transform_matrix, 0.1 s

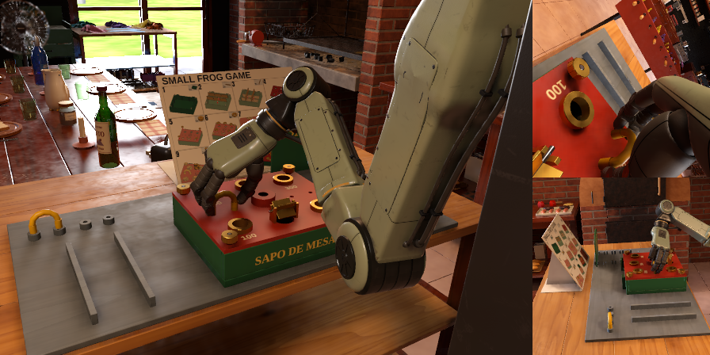R 529 138 114, 34 12 -93, -26 97 3, 50, tips 19 22 148, 31 93 150, 7 88 150, -14 52 67. Base. Camera -288 308 522, 88 -27 -39, -28 -96 3
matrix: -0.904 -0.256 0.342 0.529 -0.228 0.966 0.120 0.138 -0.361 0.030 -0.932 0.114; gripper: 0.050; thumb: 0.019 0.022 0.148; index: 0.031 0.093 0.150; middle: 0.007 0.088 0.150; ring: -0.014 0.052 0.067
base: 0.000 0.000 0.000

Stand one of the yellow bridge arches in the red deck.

matrix: -0.904 -0.255 0.342 0.529 -0.228 0.966 0.118 0.138 -0.361 0.029 -0.932 0.114; gripper: 0.035; thumb: 0.019 0.029 0.148; index: 0.030 0.087 0.150; middle: 0.008 0.085 0.150
